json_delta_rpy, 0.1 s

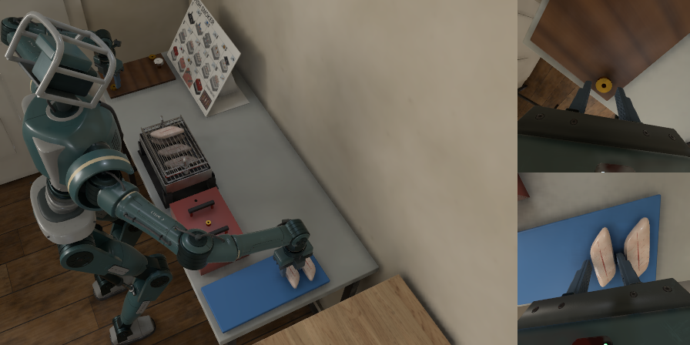R 486 -534 832, 0 0 -100, 100 1 0, 46. L 258 509 849, 0 1 -100, 50 -87 -1, 44. Base. Camera -24 -1195 2319, 31 55 -78, 89 -46 3

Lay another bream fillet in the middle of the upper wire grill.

{"right": {"position": {"x": -0.1, "y": -0.1, "z": -1.0}}}
